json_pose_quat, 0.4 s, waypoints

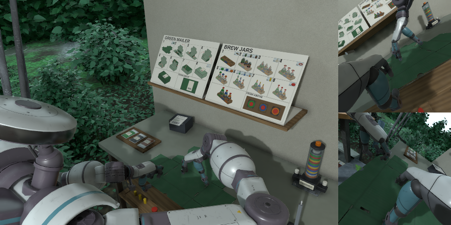R 741 -72 34, -1 -7 -100, 12 99 -7, 119, tips 22 -14 152, 30 130 154, 6 130 155. L 606 75 19, 34 -4 -94, -93 12 -34, 26, tips 24 -26 133, 25 -90 135, 8 -54 93. Camera -79 -652 918, 67 58 -46, 63 -77 -7
{"right": {"position": [0.741, -0.072, 0.034], "rotation": [0.005, -0.061, -0.997, 0.036], "gripper": 0.119, "thumb": [0.022, -0.014, 0.152], "index": [0.030, 0.130, 0.154], "middle": [0.006, 0.130, 0.155]}, "left": {"position": [0.606, 0.075, 0.019], "rotation": [0.117, -0.652, 0.738, -0.129], "gripper": 0.026, "thumb": [0.024, -0.026, 0.133], "index": [0.025, -0.090, 0.135], "middle": [0.008, -0.054, 0.093]}}

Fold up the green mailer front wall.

{"right": {"position": [0.741, -0.073, 0.013], "thumb": [0.022, -0.013, 0.152], "middle": [0.006, 0.131, 0.154]}, "left": {"position": [0.607, 0.074, -0.007], "gripper": 0.027, "index": [0.025, -0.091, 0.135]}}
